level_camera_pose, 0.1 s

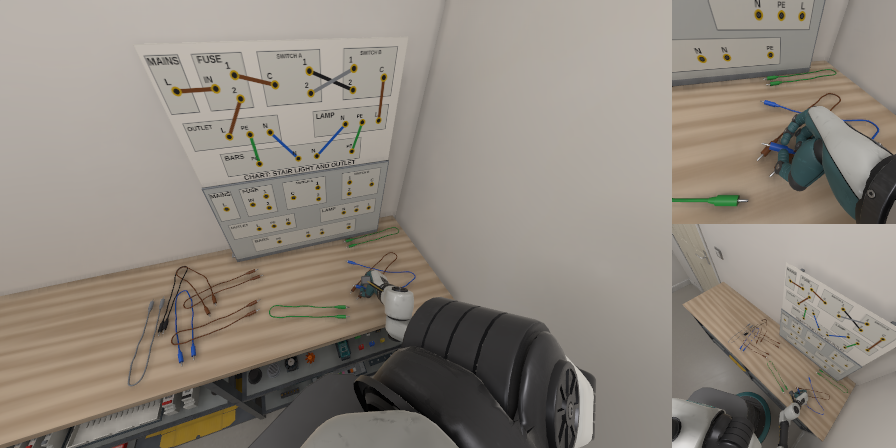R 90 725 439, -51 84 18, 31 -1 95, 0, tips 16 35 107, 20 56 109, 7 45 63, -10 43 56, -22 42 51. Base. Head -43 43. Camera 750, 0 68 73, 100 0 0
R523681360449584518531499595000t500500500i500500500m500500500r500500500l500500500 B500500500 E500500

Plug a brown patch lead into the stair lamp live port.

R527682349449584518532499595000t501514491i502485490l501499501 E499500
